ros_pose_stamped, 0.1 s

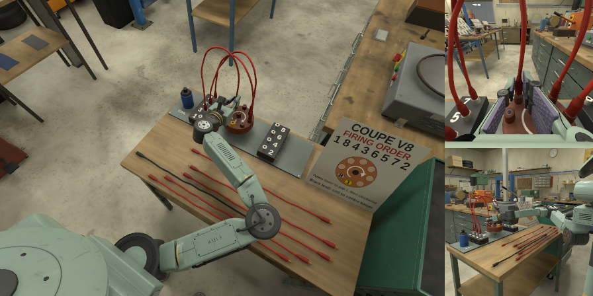R 891 88 155, 97 2 -25, 2 -100 0, 14. Base. Camera 320 -214 851, 42 27 -86, 53 -85 -1
pose: {position: {x: 0.8913, y: 0.0879, z: 0.1547}, orientation: {x: -0.790, y: -0.008, z: -0.612, w: 0.005}}
gripper: {position: 0.0138}
base: {forward: 0.0000, left: 0.0000, turn_left: 0.000}

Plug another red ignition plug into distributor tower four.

pose: {position: {x: 0.8919, y: 0.0871, z: 0.1427}, orientation: {x: -0.792, y: -0.007, z: -0.610, w: 0.005}}
gripper: {position: 0.0000}
